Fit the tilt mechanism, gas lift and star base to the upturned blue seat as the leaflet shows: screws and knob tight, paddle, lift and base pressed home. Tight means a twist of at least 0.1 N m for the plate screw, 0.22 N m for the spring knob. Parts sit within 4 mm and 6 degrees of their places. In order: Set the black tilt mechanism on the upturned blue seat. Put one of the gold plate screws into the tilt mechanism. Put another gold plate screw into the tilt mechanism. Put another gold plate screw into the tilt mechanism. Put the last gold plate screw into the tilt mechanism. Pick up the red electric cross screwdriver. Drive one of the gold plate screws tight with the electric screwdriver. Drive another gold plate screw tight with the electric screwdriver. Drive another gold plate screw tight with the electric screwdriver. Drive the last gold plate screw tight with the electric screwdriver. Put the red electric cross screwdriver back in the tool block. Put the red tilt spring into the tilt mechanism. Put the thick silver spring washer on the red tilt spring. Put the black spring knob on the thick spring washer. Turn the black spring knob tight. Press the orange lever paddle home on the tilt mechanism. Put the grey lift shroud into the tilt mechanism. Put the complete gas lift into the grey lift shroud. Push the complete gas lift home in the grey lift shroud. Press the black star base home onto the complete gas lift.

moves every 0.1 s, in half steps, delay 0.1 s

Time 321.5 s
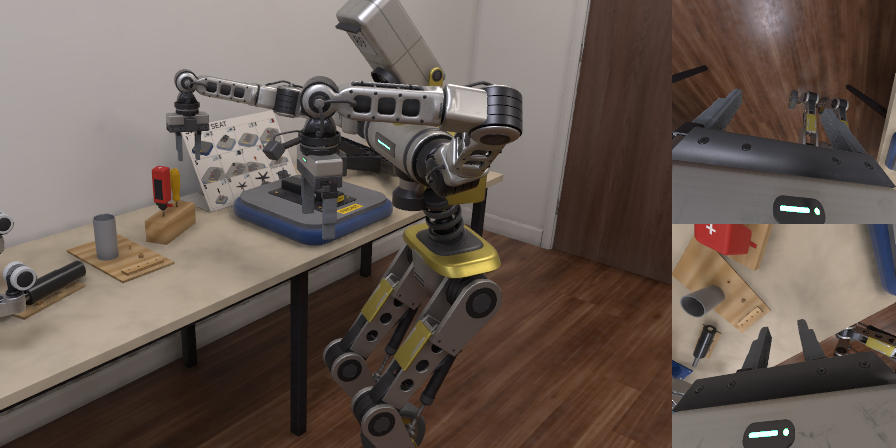C522 R395644725500600495592502540038e464603743 L490611528500600500469500595110e562563532

R501492490506496500500e497486495
R499494492e498488496
R500496494503498500500
R501494496503498500500
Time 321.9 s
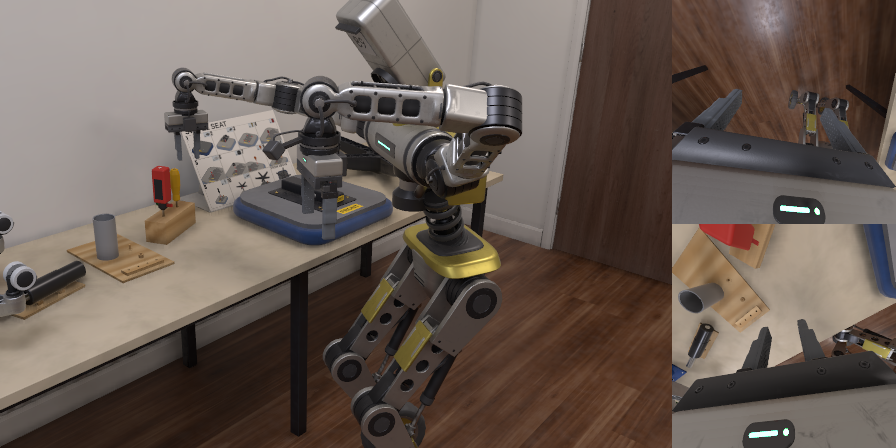C522 R395642723500600498591501542038e464601742 L490611528500600500469500595110e562563532

R501496496
hold
hold
hold
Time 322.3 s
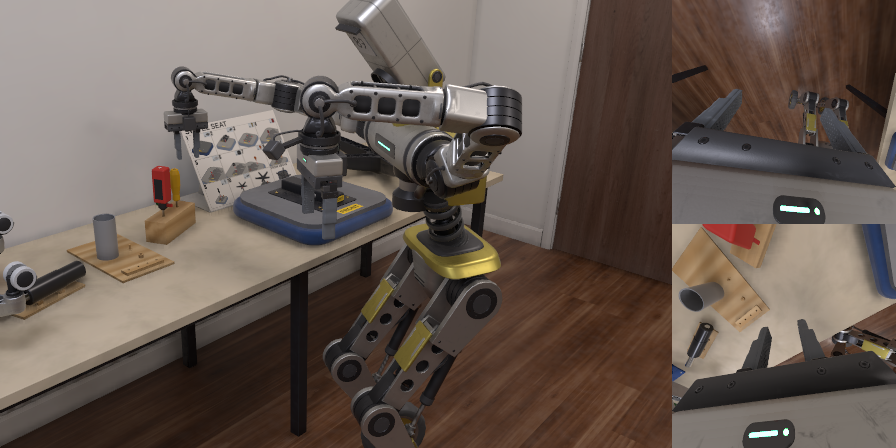C522 R395642722500600499590500543038e464600742 L490611528500600500469500595110e562563532

B506500506
B519500518
R497502497 B534501533
L497504497 B546502546
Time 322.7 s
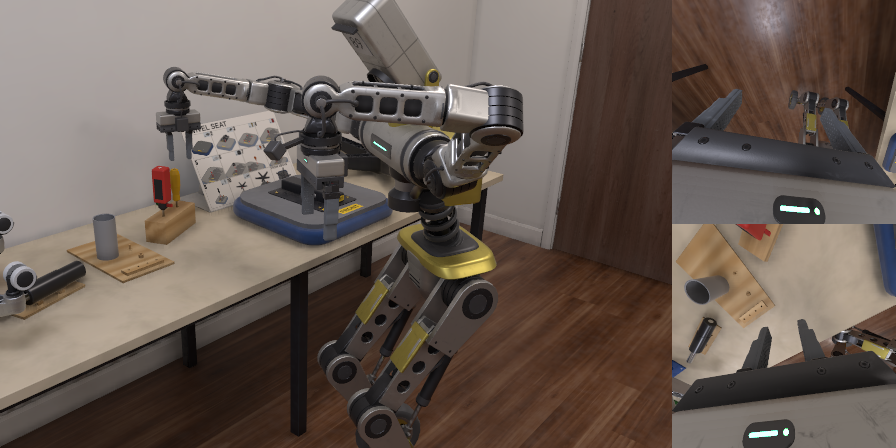C522 R385642711500600499588501548038e452600735 L490610523500600500464500593110e561563530

R498502496 L500502497 B553503553
R500500497503500500500 B554503554
B550502550
B540501540
